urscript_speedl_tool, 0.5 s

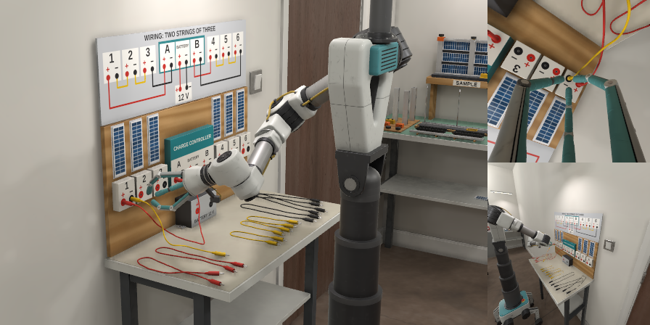R -253 645 1923, -77 43 47, -52 0 -85, 21, tips 0 -17 200, 15 8 200, -14 8 200. Base. Camera 1631, 0 27 96, 100 0 0

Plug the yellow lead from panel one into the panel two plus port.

speedl(in_tool([0.047, -0.046, -0.067, 0.52, 1.00, 0.57]), a=5)
rq_move(226)
set_thumb([0.000, 0.000, 0.000])
set_index([0.000, 0.000, 0.000])
set_middle([0.000, 0.000, 0.000])
set_base([0.000, 0.000, 0.000])
